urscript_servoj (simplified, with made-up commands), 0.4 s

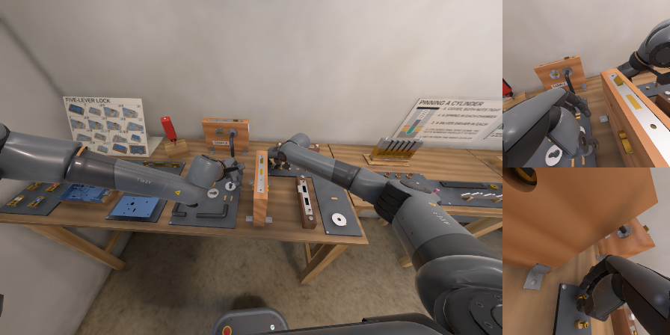R joints 52 43 -60 75 65 -42 -16, 712 -156 31, 17 -14 -98, 61 79 0, 16, tips 17 30 123, 25 63 125, 6 62 125, -13 40 66. L joints 95 57 -117 121 23 -41 135, 554 9 130, 4 -39 -92, -100 -6 -2, 25, tips 16 -18 123, 26 -75 125, 6 -44 74, -13 -40 67. Torso joints 705. Base. Camera 131 -6 613, 70 -5 -71, -7 -100 0
right: servoj([0.9157, 0.7465, -1.0463, 1.3096, 1.1368, -0.7265, -0.2783])
right: rq_move(213)
right: set_thumb([0.017, 0.030, 0.123])
right: set_index([0.025, 0.063, 0.125])
right: set_middle([0.006, 0.062, 0.125])
right: set_ring([-0.013, 0.040, 0.066])
left: servoj([1.6608, 1.0007, -2.0443, 2.1048, 0.4038, -0.7167, 2.3638])
left: rq_move(188)
left: set_thumb([0.016, -0.018, 0.123])
left: set_index([0.026, -0.075, 0.125])
left: set_middle([0.006, -0.044, 0.074])
left: set_ring([-0.013, -0.040, 0.067])
set_torso([0.705])
set_base([0.000, 0.000, 0.0000])

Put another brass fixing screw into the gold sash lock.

right: servoj([0.9142, 0.7474, -1.0460, 1.3086, 1.1379, -0.7250, -0.2806])
right: rq_move(239)
right: set_thumb([0.017, 0.034, 0.123])
right: set_index([0.025, 0.057, 0.125])
right: set_middle([0.006, 0.056, 0.124])
left: rq_move(187)
left: set_thumb([0.017, -0.018, 0.123])
left: set_middle([0.006, -0.044, 0.075])
set_base([0.000, 0.000, -0.0003])
